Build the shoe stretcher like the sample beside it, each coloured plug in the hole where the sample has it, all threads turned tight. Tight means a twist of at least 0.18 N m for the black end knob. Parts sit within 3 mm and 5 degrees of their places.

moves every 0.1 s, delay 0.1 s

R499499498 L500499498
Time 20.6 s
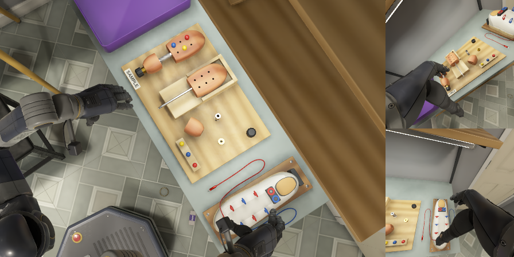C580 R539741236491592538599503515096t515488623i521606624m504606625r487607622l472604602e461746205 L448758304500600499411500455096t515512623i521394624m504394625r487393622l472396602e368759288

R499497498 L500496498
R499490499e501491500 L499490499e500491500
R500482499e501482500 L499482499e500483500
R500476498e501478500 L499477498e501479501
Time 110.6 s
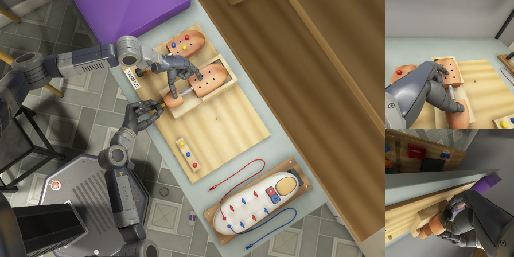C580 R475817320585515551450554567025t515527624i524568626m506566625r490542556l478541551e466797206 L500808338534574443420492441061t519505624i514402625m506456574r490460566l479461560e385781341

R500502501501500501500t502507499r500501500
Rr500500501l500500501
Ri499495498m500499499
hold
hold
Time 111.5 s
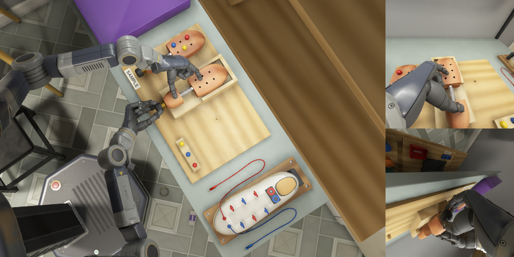C580 R475817320584515552451561562027t516526625i524568626m506566625r490542557l478541552e467796206 L500808338534574443420492441061t519505624i515403625m506456574r490460566l479461560e385781341

R501501501474496485500t499496500i500504500m500504500 Li500500501
R501501501471495483500t499495500i500505500m500506500r500500502l500500501
R501501501469494482500t500497500m500504500l501499504
R501501500467494481500r500498506l500499503
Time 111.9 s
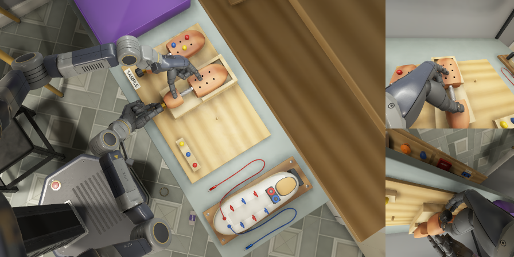C580 R475817320584515551467590529036t515521625i524573626m506572625r490542558l478541552e475788221 L500808338534574443420492441061t519505624i515403626m506456574r490460566l479461560e385781341

R501501500464494479500l501498505 Li499500499
R501501501462494477500i500499500r500500504
R501500501462493477500t500501500r500500502l501499503
R501500500462493478500r500500502
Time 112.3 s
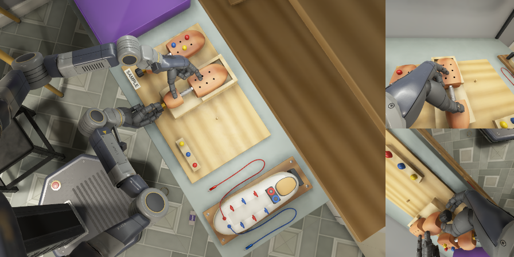C580 R475817321584515552500596473038t515520625i524573626m506573625r490541564l478539558e474778241 L500808338534574443420491441061t519506624i516402625m506456574r490460566l479461560e385781341

R501501500463494479500l500500501
R501501500465494479500r500500502 Li498501500
R502501500466494480500r500500501
R502501500468494481500l501500501
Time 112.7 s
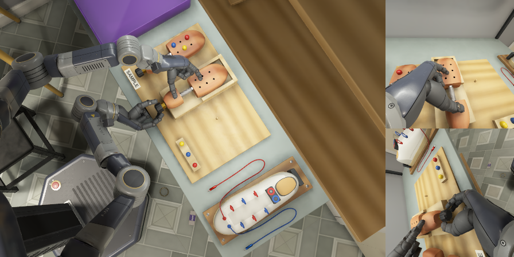C580 R475817320584515552532562429037t515521625i524573626m506573625r490540566l478539559e462771256 L500808338534574443420491441062t519506624i515402625m506456574r490460566l479461560e385781341

R501500500470495482500
R501501500473495484500
R501501500480496488500
R502501500487498492500 Li498502500
